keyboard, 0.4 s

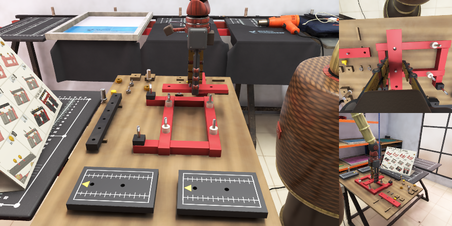R 77 347 779, 0 100 -1, -6 -1 -100, 39. Camera 461, 0 50 87, 100 1 0

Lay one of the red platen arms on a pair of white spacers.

> f4 w1 x8
